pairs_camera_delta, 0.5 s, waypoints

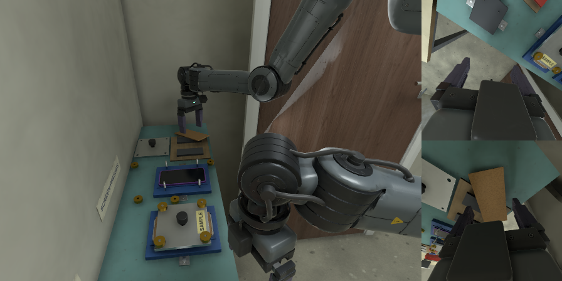R -81 -57 982, 2 92 38, 63 -31 71, 88. L 72 211 394, 1 85 53, -47 -46 75, 94. Base. Camera 517, -1 -85 -53

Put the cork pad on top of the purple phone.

R: position x=+6 y=+25 z=+5 rotation rx=+0.0 ry=+0.4 rz=+0.3 grip=-5 | L: position x=+0 y=+0 z=+0 | base forward=+0 left=+0 turn_left=+0.0
